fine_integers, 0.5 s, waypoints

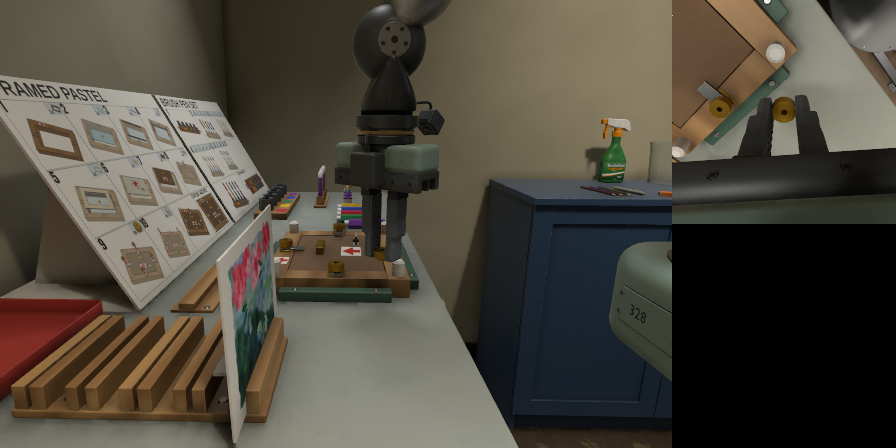R 348 -165 72, 0 -1 -100, -78 63 0, 18. Base. Camera 392 326 219, 2 -97 -23, -100 -2 0
34800,-16508,7205,13563,-28293,79,1839,0,0,0

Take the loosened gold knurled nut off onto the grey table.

36193,-7905,5554,-3612,-31211,21,40,1,-1,0
